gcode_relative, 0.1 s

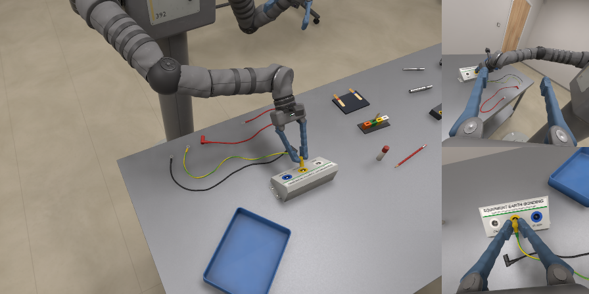R 657 146 83, 71 -4 -71, -6 -100 0, 11. L 292 310 321, 55 -83 -9, -81 -56 17, 124. Camera 1037 -373 915, -51 31 -80, 50 87 2

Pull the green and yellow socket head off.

T1 G91 G1 X-5.9 Y-2.1 Z15.3 A-0.2 B-0.2 C0.3 S0.0
